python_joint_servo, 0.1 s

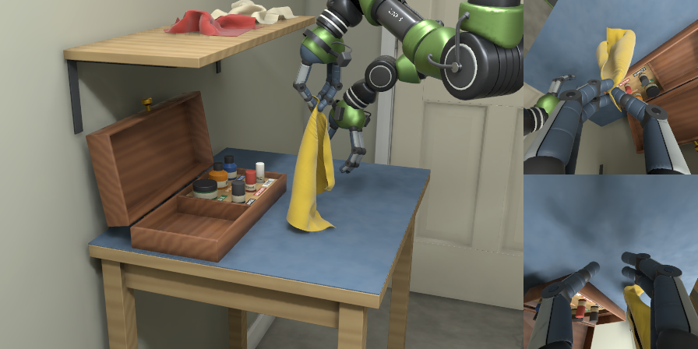R joints 1 -22 98 -1 -33 -152, 384 -185 67, 10 29 -95, -93 37 1, 31, tips 0 -25 146, 12 23 146, -12 23 146. L joints -45 -5 117 -40 -98 -99, 395 1 257, 12 -13 -99, 74 67 0, 0, tips 0 7 143, 12 -4 146, -12 -3 144. Torso joints 839. Base. Camera 92 1270 559, 30 -90 -33, -95 -31 0
right.servo_j([0.012, -0.391, 1.717, -0.015, -0.582, -2.651])
right.gripper.move(0.031)
right.move_thumb(0.000, -0.025, 0.146)
right.move_index(0.012, 0.023, 0.146)
right.move_middle(-0.012, 0.023, 0.146)
left.servo_j([-0.794, -0.091, 2.043, -0.702, -1.703, -1.736])
left.gripper.move(0.000)
left.move_thumb(0.000, 0.007, 0.143)
left.move_index(0.012, -0.004, 0.146)
left.move_middle(-0.012, -0.003, 0.144)
torso.move(0.839)
base.move(0.000, 0.000, 0.000)

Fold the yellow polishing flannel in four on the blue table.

right.move_thumb(0.000, -0.024, 0.146)
right.move_index(0.012, 0.024, 0.147)
left.move_thumb(0.000, -0.016, 0.129)
left.move_index(0.012, 0.017, 0.135)
left.move_middle(-0.012, 0.013, 0.136)
